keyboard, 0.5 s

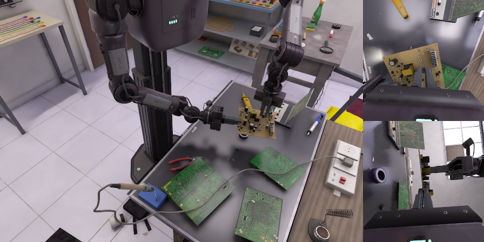R 252 712 731, 97 -2 -24, -2 -100 1, 2. L 360 680 746, 1 100 -1, 84 -1 -54, 9. Base. Camera 847, 0 70 72, 100 0 0

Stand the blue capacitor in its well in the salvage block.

R> x2 L> d14 r27 w17 e2 x2
